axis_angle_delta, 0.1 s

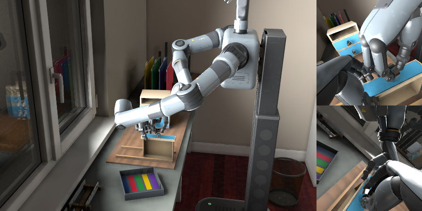R 403 250 164, 0 0 -100, 99 14 0, 13, tips 17 31 123, 25 60 125, 6 61 125, -13 40 67. L 464 246 130, -35 0 -94, 2 100 -1, 35, tips 17 -21 123, 26 -72 124, 6 -72 124, -14 -43 57. Base. Camera 99 1905 967, 17 -91 -37, -98 -18 1

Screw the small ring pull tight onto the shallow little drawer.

right position: -0.1 0.0 0.0; gripper: 0.9; thumb: 0.0 0.4 0.0; index: 0.0 0.0 0.0; middle: 0.0 0.0 0.0; ring: 0.0 0.0 0.0
left position: 0.0 0.0 0.0; gripper: 2.0; thumb: 0.4 -3.7 -1.3; index: -0.2 1.9 -0.5; middle: 0.0 1.9 -0.7; ring: 0.0 0.0 0.0
base: 0.0 0.0 0.0
